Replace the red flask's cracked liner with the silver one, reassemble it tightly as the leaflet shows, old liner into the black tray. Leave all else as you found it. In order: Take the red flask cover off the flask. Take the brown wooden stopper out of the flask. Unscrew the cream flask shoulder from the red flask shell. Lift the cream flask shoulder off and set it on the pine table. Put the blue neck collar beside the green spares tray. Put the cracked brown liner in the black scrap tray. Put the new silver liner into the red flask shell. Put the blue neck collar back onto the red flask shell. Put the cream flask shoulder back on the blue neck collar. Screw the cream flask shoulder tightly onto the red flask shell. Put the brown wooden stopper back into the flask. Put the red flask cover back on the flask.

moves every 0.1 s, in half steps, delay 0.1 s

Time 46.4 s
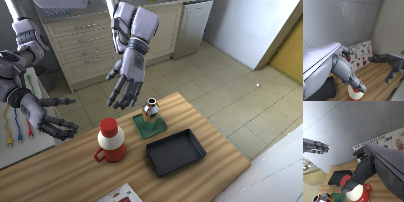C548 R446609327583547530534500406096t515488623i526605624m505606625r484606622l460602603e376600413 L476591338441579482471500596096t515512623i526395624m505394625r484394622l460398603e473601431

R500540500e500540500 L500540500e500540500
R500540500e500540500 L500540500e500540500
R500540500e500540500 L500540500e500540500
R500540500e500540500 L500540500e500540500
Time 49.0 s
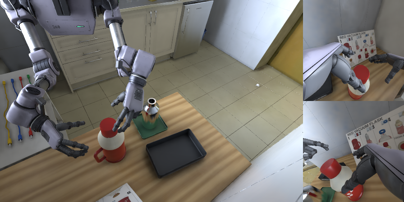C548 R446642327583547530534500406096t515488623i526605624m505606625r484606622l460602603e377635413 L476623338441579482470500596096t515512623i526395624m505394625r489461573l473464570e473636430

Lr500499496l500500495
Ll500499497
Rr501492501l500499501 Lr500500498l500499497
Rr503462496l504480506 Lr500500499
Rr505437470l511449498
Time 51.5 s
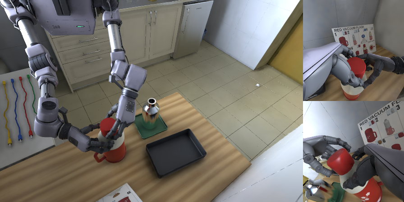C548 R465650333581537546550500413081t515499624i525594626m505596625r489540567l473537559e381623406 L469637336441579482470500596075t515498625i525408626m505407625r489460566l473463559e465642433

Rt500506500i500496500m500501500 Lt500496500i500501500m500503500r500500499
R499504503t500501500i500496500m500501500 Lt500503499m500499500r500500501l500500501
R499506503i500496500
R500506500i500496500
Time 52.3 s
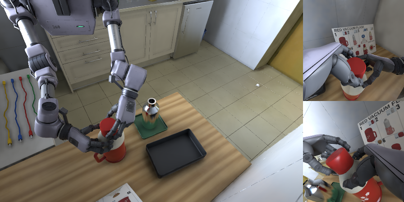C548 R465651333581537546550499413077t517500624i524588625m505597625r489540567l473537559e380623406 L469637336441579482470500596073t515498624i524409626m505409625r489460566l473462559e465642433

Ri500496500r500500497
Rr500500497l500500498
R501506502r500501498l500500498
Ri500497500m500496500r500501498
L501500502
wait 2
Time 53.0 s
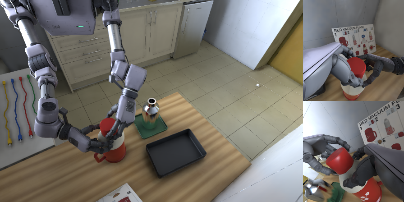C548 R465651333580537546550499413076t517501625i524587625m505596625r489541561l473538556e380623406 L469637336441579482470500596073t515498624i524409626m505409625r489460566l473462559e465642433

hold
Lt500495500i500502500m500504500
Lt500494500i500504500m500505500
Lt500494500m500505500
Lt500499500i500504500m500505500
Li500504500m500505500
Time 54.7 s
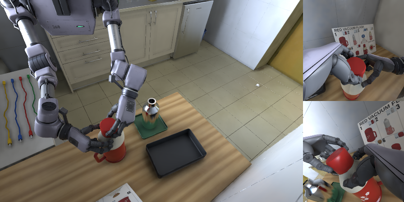C548 R465651333581537546550499413076t517501624i524588625m505596625r489541561l473538556e380623406 L469637336441579482470500596058t515491625i524418626m505418625r489460562l473462556e465642433

L503484501r500499497l500499498
L501482502
Rt496508500i500497500 L500470500r500499497l500499498
L500458500
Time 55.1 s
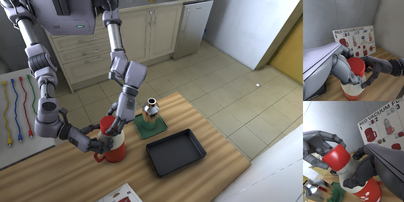C548 R465651333581537546550499413076t517501624i524587625m505596625r489541561l473538556e380623406 L469633336441579482470500596058t515491625i524419626m505418625r488459558l473461553e466641432

L500452500
L501458502r500499499l500499498
L501470502
L498486501
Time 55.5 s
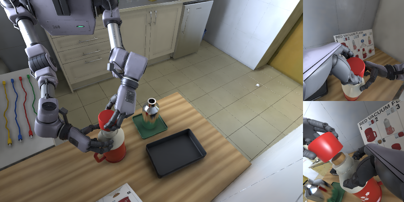C548 R465651333581537546550500413076t516501624i524587625m505596625r489541561l473538556e380623406 L470623336441579481470500596058t515491625i524419626m505418625r488458556l472460551e467636428

L498494501
hold
hold
hold
L501500529502498499500
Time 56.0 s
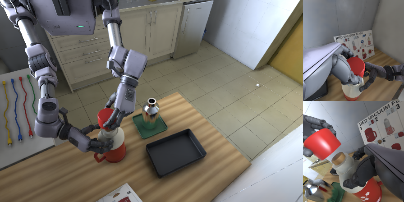C548 R465651333581537546550500413076t516501624i524587625m505596625r489541561l473538556e380623406 L469622336441579482470500596058t515491625i524419626m505418625r488458556l472460551e467636428

L502502560501496497500
L504508585501496496500
L501516596501496496500
L497536595501494496500
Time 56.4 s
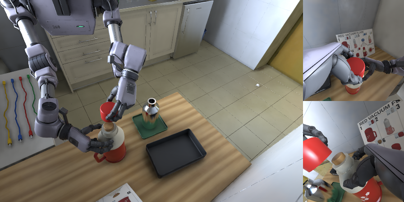C548 R465651333581537546550500413076t516501624i524587625m505596625r489541561l473538556e381623406 L470623347443580480468501595058t515491625i524419626m505418625r488458556l472460550e468642434

L492560587503492495500
L485582564503494497500
L481594540501494497500
L481602521501494496500
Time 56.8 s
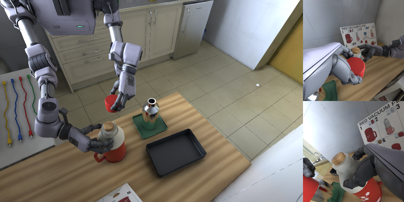C548 R465651333581537546550500413076t516501624i524587625m505596625r489541561l473538556e380623406 L468637365447582478462501593058t515491625i524419626m505418625r488458556l472460550e462658455

L478608511503494495500
L478608505503494495500
L478606505501494496500
L479604507501494496500
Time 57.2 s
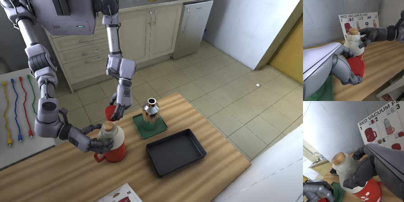C548 R465651333581537546550500413076t516501624i524587625m505596625r489541561l473538556e380623406 L464658367451584476459502591058t515491625i524419626m505418625r488458556l472460550e451663464

L481598506501494496500t504467494r500499500
L484584503
L490564503499498498500
L496550501
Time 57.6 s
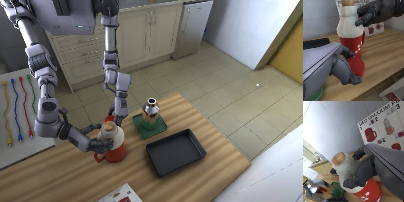C548 R465651333581537546550500413076t516501624i524587625m505596625r489541561l473538556e381623406 L460680368454585475456502590058t515491625i524419626m505418625r488457556l472460550e441665474

L499540503500498500500
L500522500
L500512500t502475497i499512499m500513498
Lt500492500i500504500m500504500
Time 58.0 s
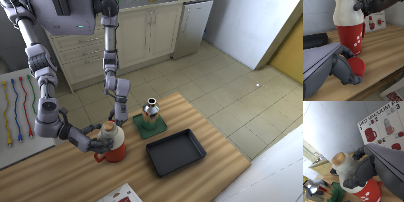C548 R465651333581537546550500413076t516501624i524587625m505596625r489541561l473538556e380623406 L459687368454585474455503589058t516491625i524419626m505418625r488457556l472460550e441666476

Lt500501500i500499500m500499500
hold
Li500499500m500499500
Lt501500500i500499500m500499500
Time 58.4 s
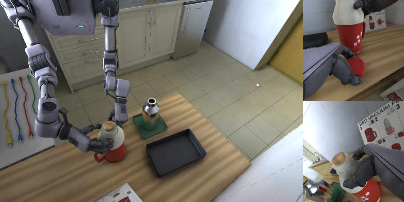C548 R465651333581537546550500413076t516501624i524587625m505596625r489541561l473538556e380623406 L459688368454585474455503589062t515493625i524417626m505416625r488457556l472460550e441666476

Lt500502500i500497500m500497500
Lt500506500i501493500m500493500r500501503l500501503
Lt500508500i501491500m500491500r500501505l501502505
Lt500508500i501490500m500491500r500501505l501502506
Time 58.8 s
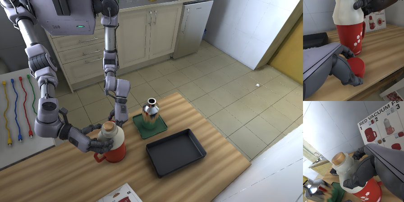C548 R465651333581537546550500413076t516501624i524587625m505596625r489541561l473538556e380623406 L459688368454585474455503589073t515498625i524410626m505409626r488458559l473461553e441666476

Lr500501505l500501505
Lr500501504l500500504
Lr500502504
Lr500501503
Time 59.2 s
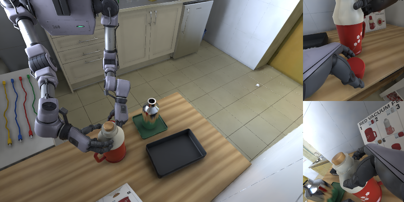C548 R465651333581537546550500413076t516501624i524587625m505596625r489541561l473538556e380623406 L459688368454585474455503589084t515503625i525404626m505404626r489459564l473462558e441666476

hold
hold
L506476505
L511448507
L512426505501506496500
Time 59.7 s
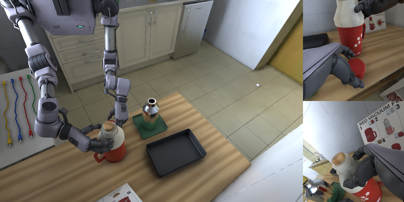C548 R465651333581537546550500413076t516501624i524587625m505596625r489541561l473538556e381623406 L460684368454585474455503589084t515503625i525404626m505404626r489460566l473462559e441666476

L507414502503512491500t500499500m500501500
L504402499504516486500t500496500i500504500m500505500
L499400496503520482500t500492500i499507500m500508500
L496398495505522482500t499490500i499510500m500510500
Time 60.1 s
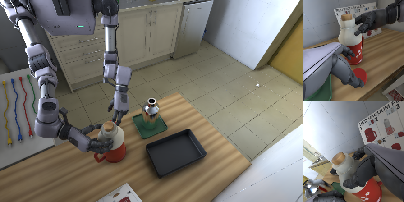C548 R465651333581537546550500413076t516501624i524587625m505596625r489541561l473538556e380623406 L462665369460589480463505593079t516501625i525406626m505407626r489460566l473462559e443664468

L498398494505522482500t499490500i499510500m500506500
L499398492505522482500t500497500i500503500m500505500
L500400485506524479500t500497500i500503500m500504500
L502410466506526479500t500498500i500503500
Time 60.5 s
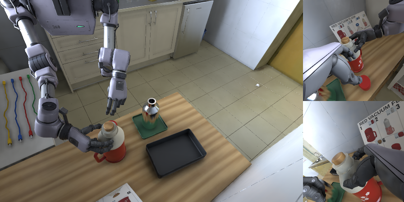C548 R465651333581537546550500413076t516501624i524587625m505596625r489541561l473538556e380623406 L462640367472595489482506598061t515492625i524415626m505416626r489460566l473462559e445654445

L506428448506526479500
L512454427503524478500t500501500i500499500m500501500
L516478411504524480500t501493499i500503499m500505499r500500499
L517492407505522482500t500500499i500500499m500501500r500501500
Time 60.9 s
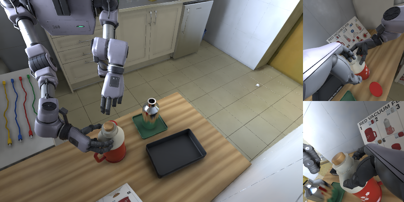C548 R465651333581537546550500413076t516501624i524587625m505596625r489541561l473538556e381623406 L464630355485599497499503600058t515490625i524417626m505418626r489460566l473462559e447643431

L516498417501518483500t500497500i500502500m500501500r500501500
L509500436500514487500t500502500i500499500m500498500r500500501
L507502456499508492500
L504502473498504494500
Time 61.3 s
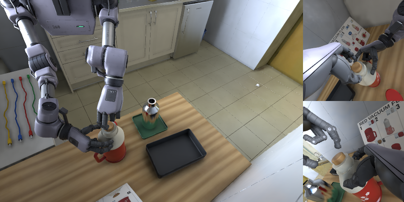C548 R465651333581537546550500413076t516501624i524587625m505596625r489541561l473538556e381623406 L468629338495600501513499599054t515488624i524419625m505419625r489460566l473462559e451630421

L501504491m500499500
L499502498
hold
hold
hold
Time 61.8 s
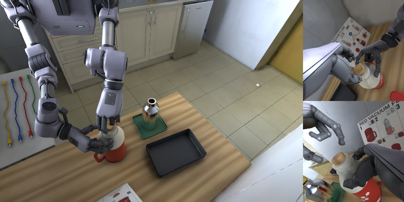C548 R465651333581537546550500413076t516501624i524587625m505596625r489541561l473538556e380623406 L469629336497600500514500599055t515488624i524418625m505418625r489460566l473462559e451628419

L498516501
L498530501t500498500i500502500m500502500
L498532501t500495500i500505500m500505500
L500524500t500495500
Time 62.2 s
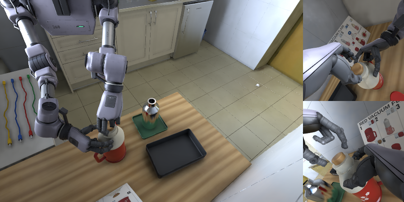C548 R465651333581537546550500413076t516501624i524587625m505596625r489541561l473538556e380623406 L468633336497600500514500599054t515488624i524419625m505419625r489460566l473462559e451630420

L500516500t500495500i500505500m500505500
L499510503t500496500i500504500m500504500
Li500501500m500501500
L500500500t501484497i499507499m500507498r500500498l500500499
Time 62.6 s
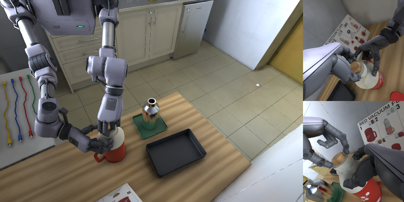C548 R465651333581537546550500413076t516501624i524587625m505596625r489541561l473538556e380623406 L468636336497600500514500599042t515482624i523425625m505425625r489460566l473462559e451632422

Lt500499500i500502500m500502500r500500499l500500501
Lt499502500i500504500m500504500
Lt499500501i500499501m500499501r500500501
Lt501481496i499507499m500507498r500500499l500500498
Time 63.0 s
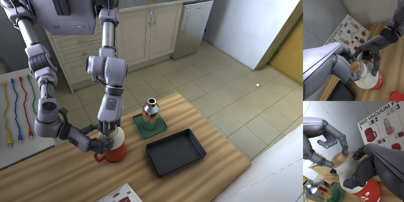C548 R465651333581537546550500413076t516501624i524587625m505596625r489541561l473538556e380623406 L468636336497600500514500599037t515481624i523429625m505429625r489460566l473462560e451632422

Lt503465489i499515496m500515495r500500497
Lt505458483i498520494m500519493
Lr500500497l500500498
Lt505458482i498521493m500519492r500500497l500500498
